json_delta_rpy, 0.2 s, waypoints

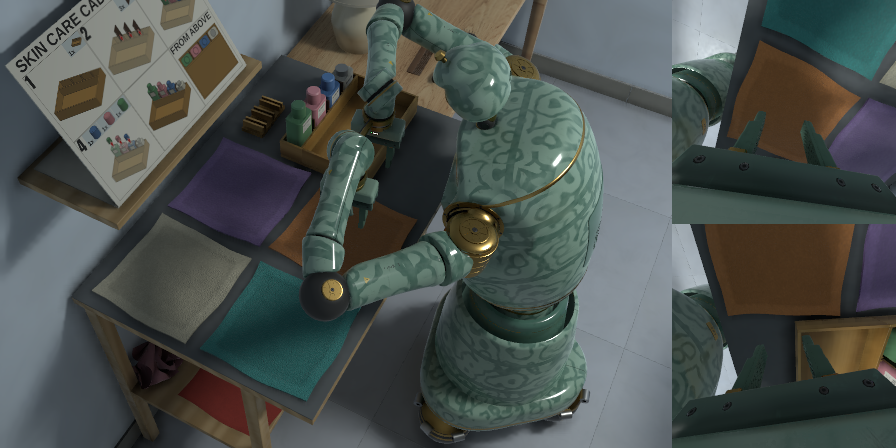R 396 2 133, 0 -1 -100, 100 -1 0, 50. L 403 187 135, 0 0 -100, 100 0 0, 50. Base. Camera 114 1193 1481, 18 -58 -79, -95 -31 1

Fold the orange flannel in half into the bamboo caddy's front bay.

{"right": {"position": {"x": -5.6, "y": 5.3, "z": -2.9}, "rotation": {"roll": 0.7, "pitch": 0.4, "yaw": -2.4}}, "left": {"position": {"x": 0.1, "y": 0.9, "z": -1.7}, "rotation": {"roll": 0.0, "pitch": 0.0, "yaw": -2.7}}, "base": {"forward": -0.1, "left": -0.1, "turn_left": 0.0}}
